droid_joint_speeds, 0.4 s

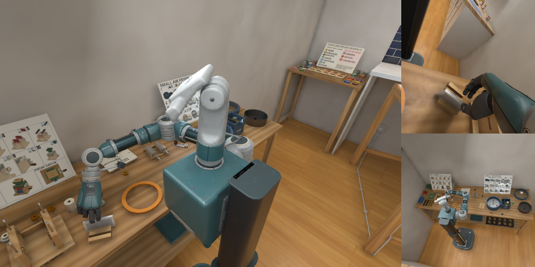R joints 84 -3 -94 80 118 -66 -81, 371 254 97, 8 15 -98, -89 46 0, 17, tips 15 31 125, 24 63 125, 6 63 125, -10 40 66, -21 39 59. Torso joints 679. Base. Camera -234 347 815, 57 -61 -55, -71 -71 5

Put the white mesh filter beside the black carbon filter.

[-0.20, 0.00, 0.05, -0.05, -0.19, -0.04, -0.04, 0.82, 0.000, 0.000, 0.000, 0.000, 0.000, 0.000, 0.000, 0.000, 0.000, 0.000, 0.000, 0.000, 0.000, 0.000, 0.000, 0.001, 0.000, 0.000, 0.000]
